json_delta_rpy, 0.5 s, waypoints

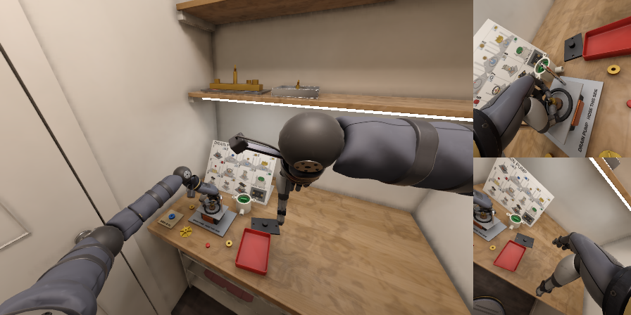R 440 35 382, 0 0 -100, 100 0 0, 96, tips 15 -12 123, 21 106 124, 4 106 125, -13 107 122, -28 104 102. L 607 356 86, 0 0 -100, -69 72 0, 5, tips 18 -33 106, 18 -63 108, 7 -44 64, -10 -41 57, -21 -41 52. Base. Camera 135 35 653, 81 33 -48, 38 -93 0

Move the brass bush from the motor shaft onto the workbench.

{"right": {"position": {"x": -0.1, "y": -0.1, "z": 0.0}, "thumb": {"thumb_x": 0.0, "thumb_y": 0.1, "thumb_z": 0.0}}, "left": {"position": {"x": -2.3, "y": -28.1, "z": 80.8}, "rotation": {"roll": -0.1, "pitch": 0.1, "yaw": 5.4}, "grip": 0.00, "thumb": {"thumb_x": 0.2, "thumb_y": -5.9, "thumb_z": -2.2}, "index": {"index_x": 0.5, "index_y": 5.9, "index_z": -2.3}, "middle": {"middle_x": 0.0, "middle_y": 0.2, "middle_z": 0.0}, "ring": {"ring_x": -1.0, "ring_y": -1.0, "ring_z": -1.2}, "little": {"little_x": 0.2, "little_y": -0.3, "little_z": -0.6}}, "base": {"forward": -0.1, "left": 0.0, "turn_left": 0.0}}
